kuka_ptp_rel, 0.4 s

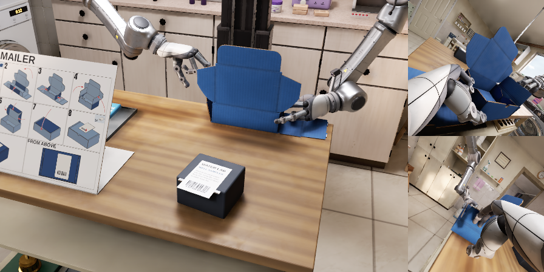R joints 51 50 -89 95 -25 22 75, 503 -28 899, 0 42 -91, 2 91 42, 56, tips 13 15 134, 25 86 136, 7 86 135, -10 43 72. L joints 40 61 -108 92 64 55 68, 492 240 842, -4 -97 -23, -99 7 -12, 76, tips 12 -8 135, 22 -45 69, 4 -155 119, -11 -43 71. Torso joints 822. Base. Camera 1655 338 1410, -82 -24 -51, -29 96 1

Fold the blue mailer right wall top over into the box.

R: PTP_REL {A1 1.23, A2 -1.18, A3 -0.75, A4 0.25, A5 -0.14, A6 -1.39, A7 1.23}
R: GRIP(56.1)
L: GRIP(61.4)
